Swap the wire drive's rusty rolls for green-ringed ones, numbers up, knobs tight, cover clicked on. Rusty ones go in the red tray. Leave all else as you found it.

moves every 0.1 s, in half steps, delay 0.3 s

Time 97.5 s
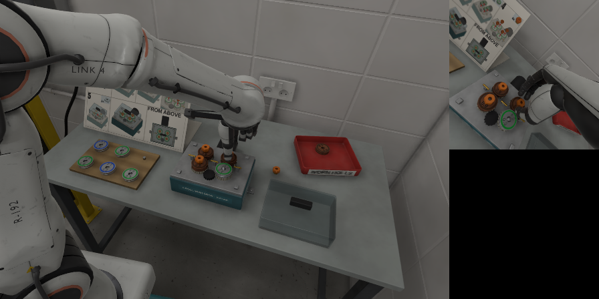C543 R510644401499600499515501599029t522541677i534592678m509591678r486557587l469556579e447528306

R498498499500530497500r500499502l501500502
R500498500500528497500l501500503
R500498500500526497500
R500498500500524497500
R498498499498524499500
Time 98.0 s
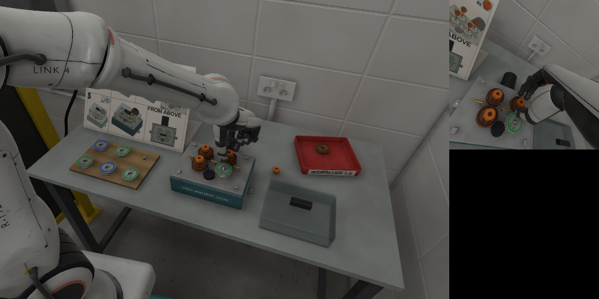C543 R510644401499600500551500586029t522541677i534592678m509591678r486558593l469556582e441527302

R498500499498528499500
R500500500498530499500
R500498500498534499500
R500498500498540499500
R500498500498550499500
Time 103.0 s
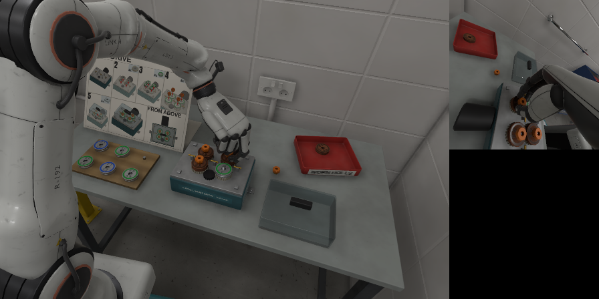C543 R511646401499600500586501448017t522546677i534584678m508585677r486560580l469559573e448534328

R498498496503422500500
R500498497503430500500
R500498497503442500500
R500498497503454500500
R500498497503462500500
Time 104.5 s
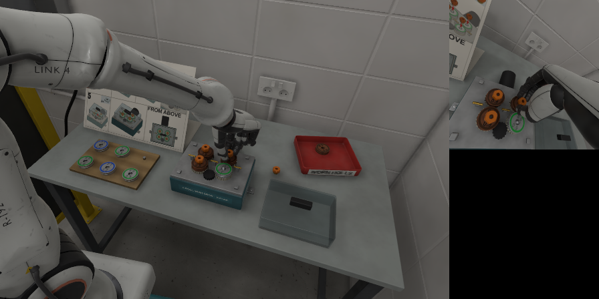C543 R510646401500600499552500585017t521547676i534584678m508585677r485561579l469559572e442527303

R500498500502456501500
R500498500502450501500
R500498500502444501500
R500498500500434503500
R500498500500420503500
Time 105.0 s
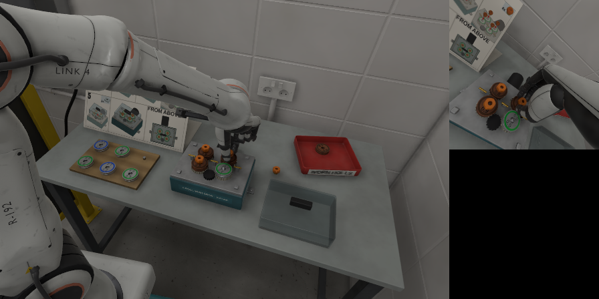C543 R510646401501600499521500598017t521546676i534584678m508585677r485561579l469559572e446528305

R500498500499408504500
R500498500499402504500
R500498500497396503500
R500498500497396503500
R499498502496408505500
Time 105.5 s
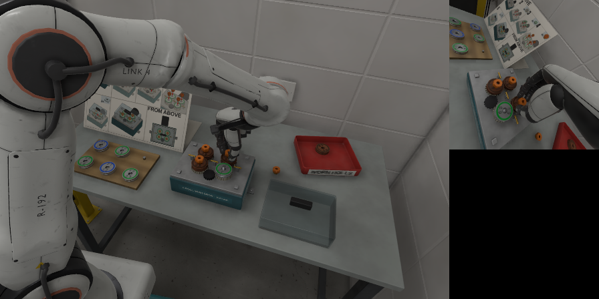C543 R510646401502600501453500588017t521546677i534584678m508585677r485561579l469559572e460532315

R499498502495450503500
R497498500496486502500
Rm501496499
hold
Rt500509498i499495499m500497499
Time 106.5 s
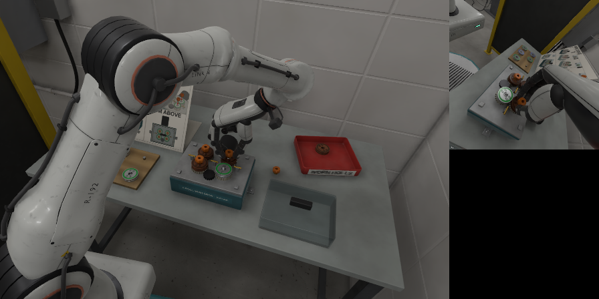C543 R511646401500600500404500526018t522545677i534584678m509585678r485561579l469559572e474544331

R497492497501602498500t500497500i500504500m500504500
R498496496503602497500m500503500
R498496496503596497500t500499500i500503500m500503500r500499502l500500503
R495496496503582497500i500502500m500502500r500497509l501497507
R497498497504572495500r501498506l500498505
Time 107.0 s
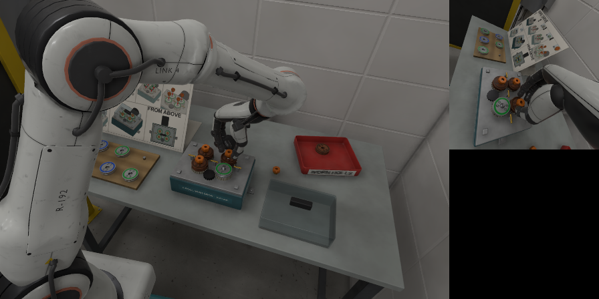C543 R510644401499600498444501583025t522542676i534588677m508588677r485561579l469559572e463534318

R498498499501562496500r501496506l501497507
R497498497501552496500i499500500r500497505l500500504
R498498499501544496500l501500502
R498498499500538497500r500500503l501500502
R498498499500532497500r500501502l501499503
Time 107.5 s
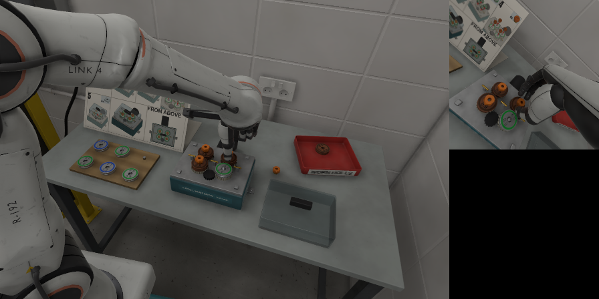C543 R510644401499600499518501598029t522541676i534591678m508591677r486558587l469557579e447528306

R498498499500530497500r500501502
R498498499500528497500r500501502
R497498500498526499500
R499498502500524500500
R500498500498526499500
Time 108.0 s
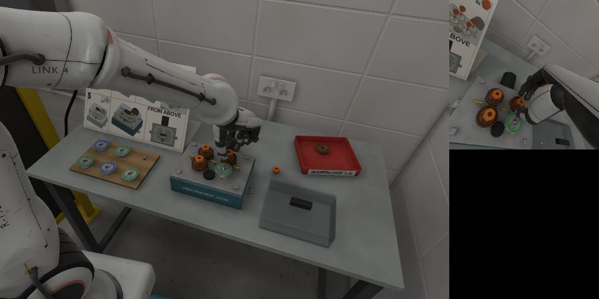C543 R510644401500600500551500586029t522541676i533591678m508591677r486556592l470556584e441527302

R500500497498528499500
R500498500500530497500
R500498500498536499500
R500498500498542499500
R500500500498552499500
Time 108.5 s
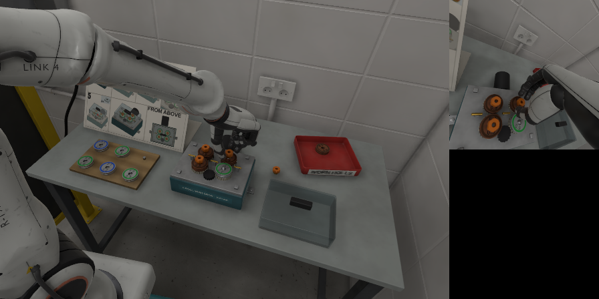C543 R510644401500600500572500570029t522541676i533591678m508591677r486557593l470556585e440527301

R500500500498566499500
R502500501498576499500
R500500500498586499500
R500500500497594500500
R500502500496600499500
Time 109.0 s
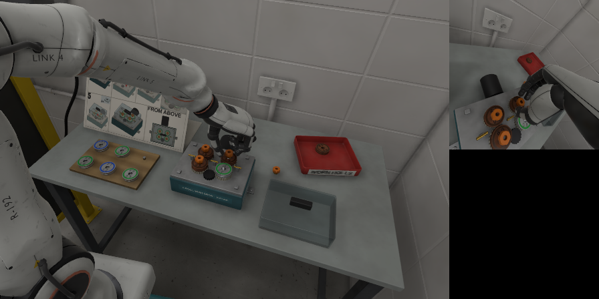C543 R510643401500600501596500530029t522541676i533591678m508591677r486557593l470556585e441527306

R498502499496602502500
R497504497496606502500
R497504497497610503500
R497504500497612503500
R498502499497610503500
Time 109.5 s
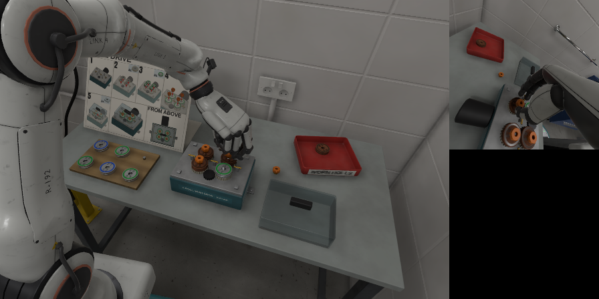C543 R511643401501600502582500443029t522541676i533591678m508591677r486557593l470556585e447534328

R498504499500610503500
R498504499502610504500
R497502497502608504500
R498500496502606504500
R500504497503604503500
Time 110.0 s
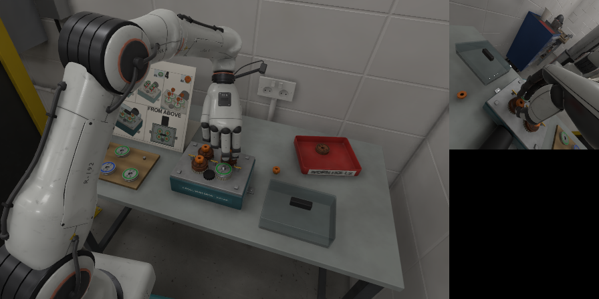C543 R511643401502600500490500400029t522541676i533591678m508591677r486557593l470556585e462549347

R498512499503600503500
R497510500505574504500
R498502499506534502500
hold
hold
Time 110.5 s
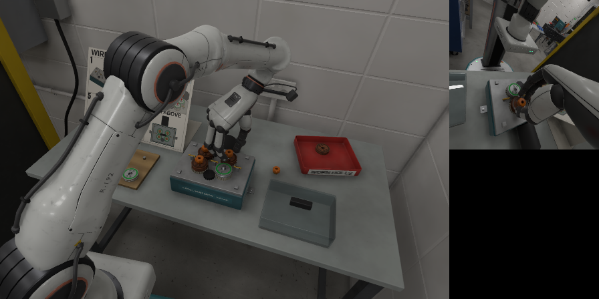C543 R511645401502600497411500455029t522541676i533591678m508591677r486557593l470556585e475554344

hold
Rt500504500i500496500m501496500
hold
Rt500504500i500496500
Rt500499500i500496500m500496500
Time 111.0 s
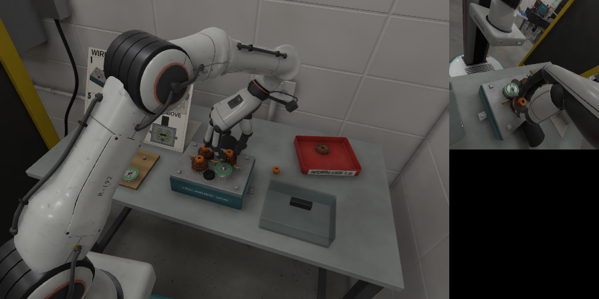C543 R511646401501600499405500469029t522541676i533591678m508591677r486557593l470556585e476552342

Ri500496500
Ri500496500m500500501
Rt500503500i500500499m499500500
Rt500508498i500498499m500497499r500501498l501500498
Rt500511498i499497499m500496498r500500496l501501496
Rt500505499i499497500m500498499r500500496
R497498497500478500500t500506499i499497499m500497499r500500496l501501496
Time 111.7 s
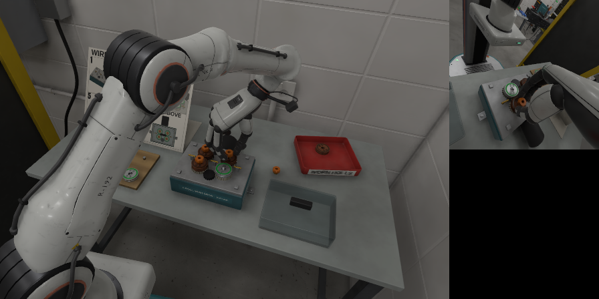C543 R511646401500600500405500469021t522543677i534585678m509587678r486557593l470556585e476552342

R497498497500438500500t500507498i500496499r500500496l501501497
R498500499500408500500t500510497i500496498m500496498r500500496l500501497
R497500500498394499500t501512497i499495499m500496498r500501496l500500497
R497498500498390499500t501512497m499495498r499501496l500500497
R498498499497390497500t500512497i499495499r499501496l500501497
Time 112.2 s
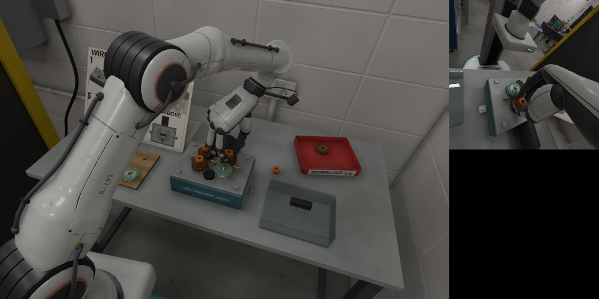C543 R511646401500600501419501441019t522544677i534585678m509585678r486557587l470557579e475553344

R498498499497390497500i499494498r499501496l500501497
R498498499497390497500l500501497
R498496499497390497500
R498496499498390499500r500502499l500501499
R500496497500390497500
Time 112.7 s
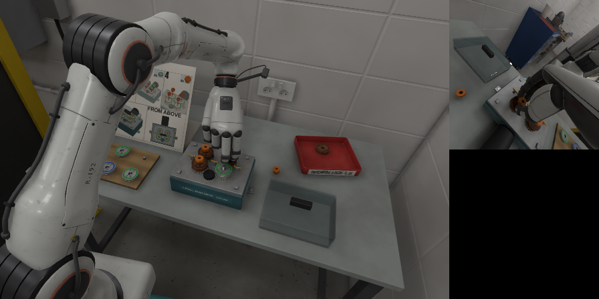C543 R511646401499600501510501401018t523545676i533584678m508585677r486558581l469558574e461548346

R498496496500392497500
R497496497501396498500r500502499
R500498497501402498500
R498498496503406500500
R498498496503414500500
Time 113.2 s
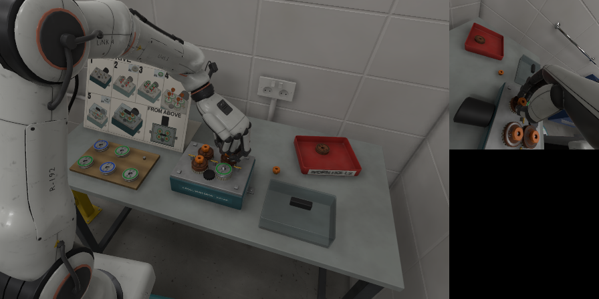C543 R511646401500600499591500459018t522545676i533584678m508585677r486560580l469560573e447534328

R498498496503420500500
R498498496503430500500
R500498497503442500500
R500498497503452500500
R500498497503460500500
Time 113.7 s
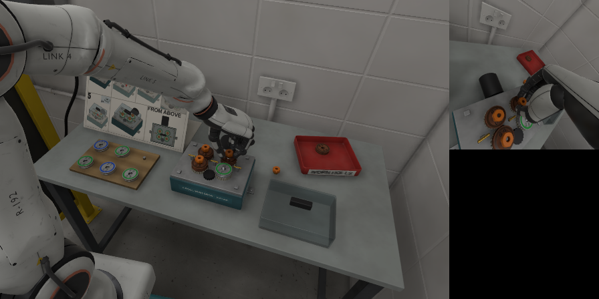C543 R510646401500600499592501540018t522546676i533585678m508585677r486561579l469560572e442527307

R500498497503468500500
R500498497502474501500
R500498497502476501500
R498498499502474501500t499510497
R498498499502476501500
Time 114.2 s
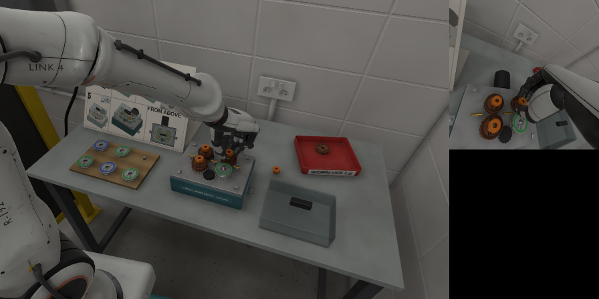C543 R510646401501600499569500573018t522546676i533585678m508585678r486561579l469560572e441527302

R501500498502474501500
R501498498502472501500
R500498497500470500500
R498498499500468500500
R500498500502464501500
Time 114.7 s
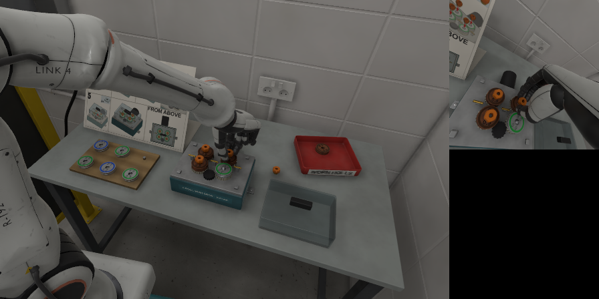C543 R510646401501600500549500587018t521546676i533585678m508585678r486561579l469560572e442527303

R501498498500454503500
R501498498500448503500
R501498498502438501500
R501500498502426501500
R501500498500416503500
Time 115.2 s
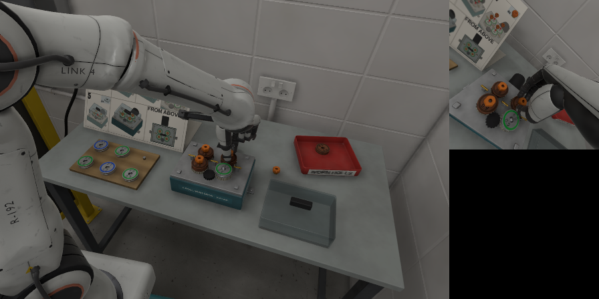C543 R510646401501600499513501599018t521546676i533584678m508586678r486561579l469560572e446528306

R500500500499406504500
R500500500497398503500
R501500498497396503500
R500498500496400505500t502512497
R500484500495430503500
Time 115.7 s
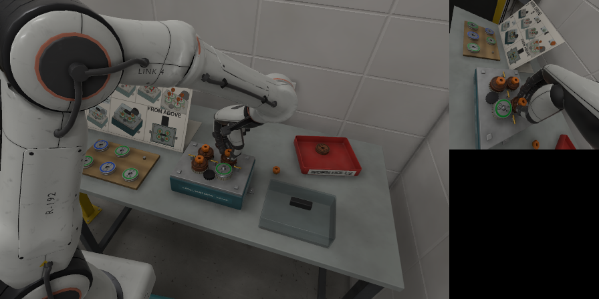C543 R510645401502600501439500579018t520545676i533584677m508585677r486561579l469560572e461533316

R498468496496464502500
R490466465496492502500
R481480432496504502500
R481500435497508500500
R488518459
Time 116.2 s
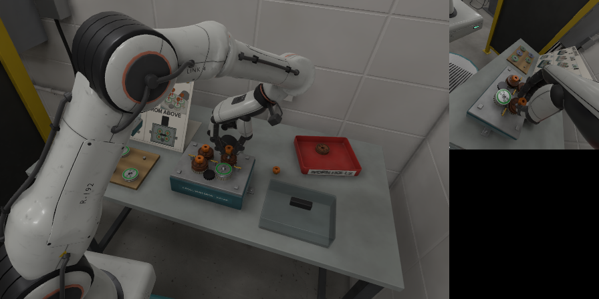C543 R510641400501600502404500526018t521546676i533584678m508585678r486561579l469560572e472543329

R495518481
R498506493
hold
hold
hold
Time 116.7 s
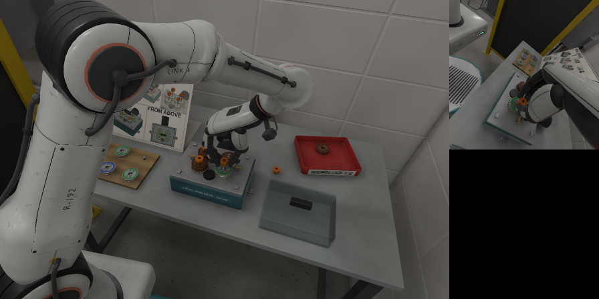C543 R507643388501600500405501530018t521546676i533584678m508585678r486561579l469560572e468537322

R498504499
R498508499
R498510499
R498508499
R498510499
R498510499
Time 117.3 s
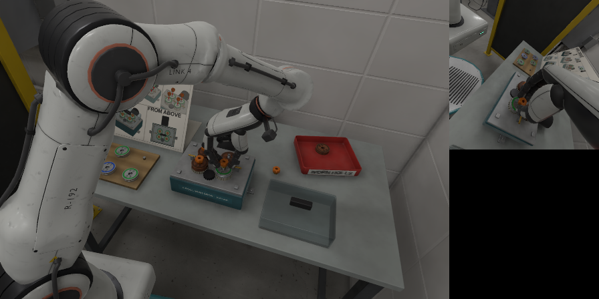C543 R507644388500600500405501530018t521546676i533584678m508585678r486561579l469560572e468538322

R498506499
hold
hold
R498502499500546500500
R498502499500590500500
R497502497503610500500
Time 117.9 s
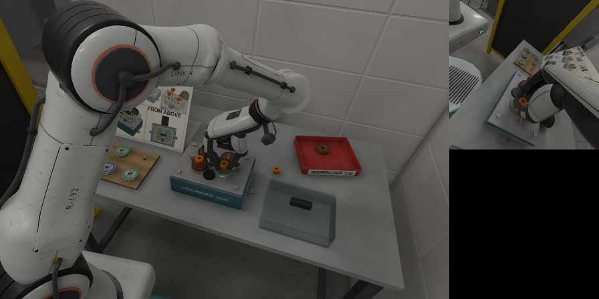C543 R507646388501600500405501530018t521546676i533584678m508585677r486561579l469560572e469538323

R498502499503612497500
R498500499503604497500
R498502499503594497500
R498502499503584497500
R500500497501570496500
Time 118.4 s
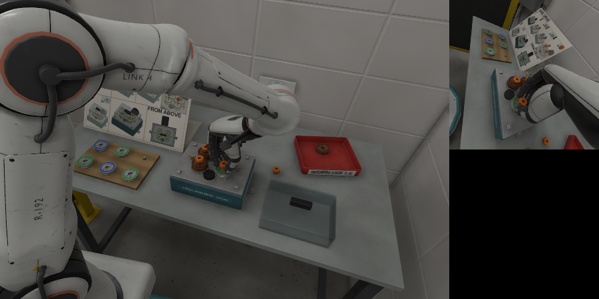C543 R507646388499600499451501587017t521546676i534584677m508585677r486561579l469560572e456530310

R500502497501560496500
R498502499501550496500
R498502499500542497500
R500502497500534497500
R500502497500530497500
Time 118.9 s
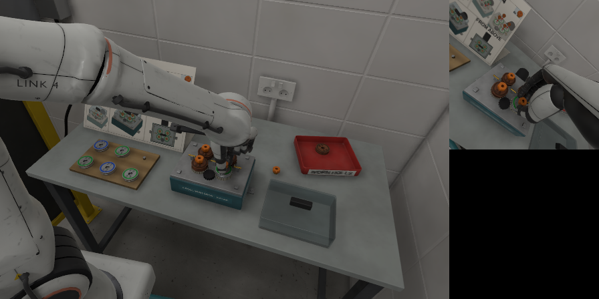C543 R506646388499600500524501597017t521546676i534584678m508585677r486561579l469560572e439526298

R500502497500528497500
R501502498498524499500
R501502498498522499500
R500502497498522499500
R500500497500522500500
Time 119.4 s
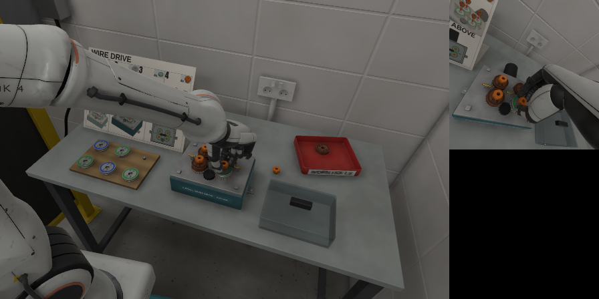C543 R506646388500600500555500584017t521546676i534585678m508585677r486561579l469560572e435526294

R501502498500524500500
R501502498498526499500
R500500497498530499500
R500500497498534499500
R501502498498542499500
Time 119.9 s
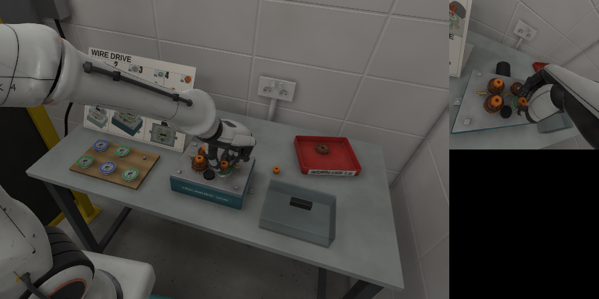C543 R506646388500600501572500570017t521546676i534585678m508585677r486561579l469560572e434526293

R501500498498554499500
R501500498498562499500
R501500498497574500500
R501500498497586500500
R501500498497596500500
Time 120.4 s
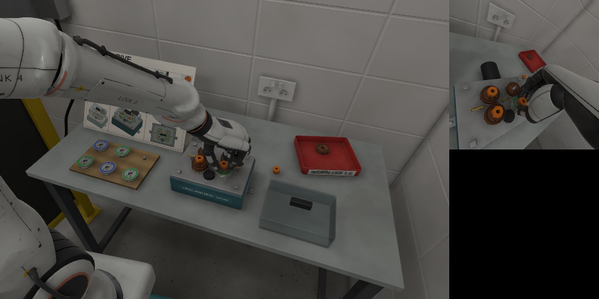C543 R506646388500600501593500538017t521546676i534585678m508585678r486561579l469560572e435526295

R501500498497604500500
R501500498499608502500
R500500497499610502500
R500500497497610503500
R500500497497612503500
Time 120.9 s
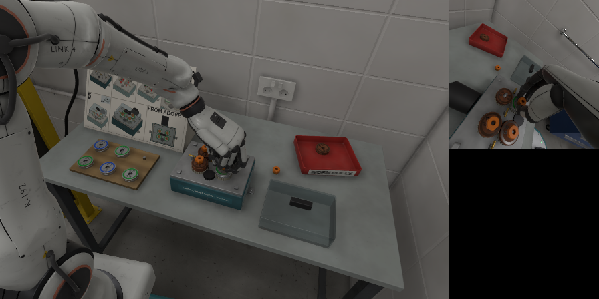C543 R507646389501600501590500456018t522545676i534584678m508585677r486561579l469560572e443529315

R500500497499612504500
R500500497500612503500t502512496
R498500496502612504500
R497500497503612503500
R498498499503610503500
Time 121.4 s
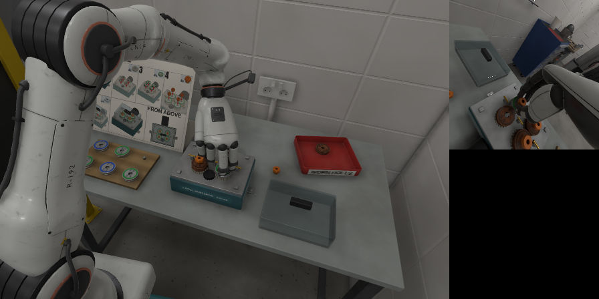C543 R507646389502600500506500400018t521545676i534584678m508585677r486561579l469560572e456540337

R498498499503610503500
R498498499505592504500
R498496499505552504500
hold
hold
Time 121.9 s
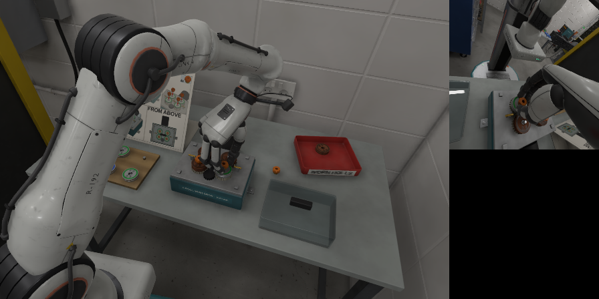C543 R507646388502600498415500447017t521545676i533584678m508585677r486561579l469560572e470546337

Rt503511497m501497498
R497494500504490501500t501505499i499498499m500498499
R497488500503458500500t500499500i500501500m499500500
R497482497503426500500i500501500m499501500
R497484500502404501500t499499500i500502500m500502500
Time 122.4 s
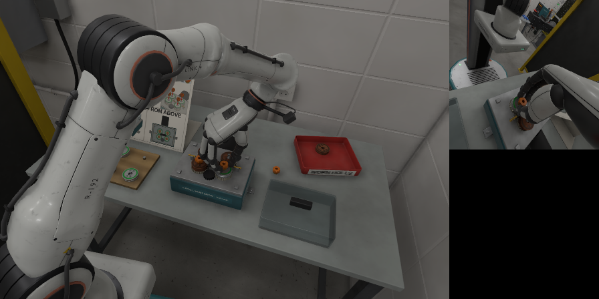C543 R507646388500600499406500467018t521545676i533584678m508585677r486561579l469560572e472545334

R499492502500394500500t499499500i500502500m500503500
R499500502498388499500t500498500i500503500
R497498500498386499500m500502500r500500501l500500501
R498496499498386499500i500504500m501503500r500499502l500500504
R500496500498388499500r500497509l501497507
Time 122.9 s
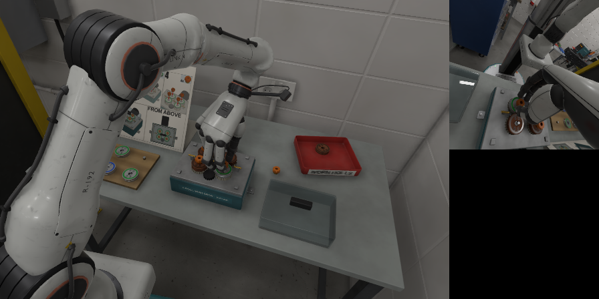C543 R507644388500600501449501414022t521543676i533586678m508587677r486561579l469560572e465544339

R500498500498390499500r500498505l502495506
R497498500498388499500r500498509l501497506
R496496499500386500500m500501500r500499507l501498504
R497496497503388500500
R498496499503396500500l501500503
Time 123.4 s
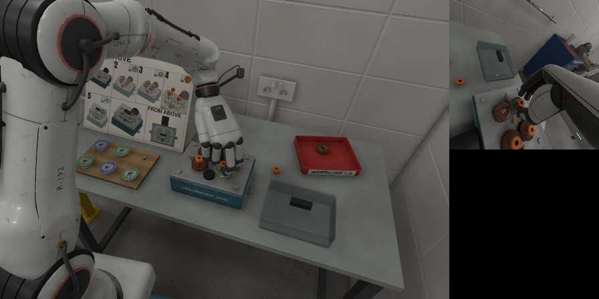C543 R507644388500600500551500414028t521542676i533591678m509591677r486559586l469557579e450535329

R497498497503402500500r500500501
R497498497503410500500
R497496497503424500500
R498496499503432500500
R498498499503444500500
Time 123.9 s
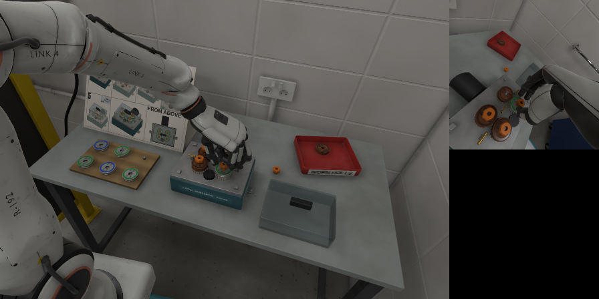C543 R507644389499600499600501499029t521541676i533591678m509592677r486557593l470555584e439527303

R498498499504454501500
R501498498504460501500
R503496500503466500500
R503496500503470500500
R501496498503472500500
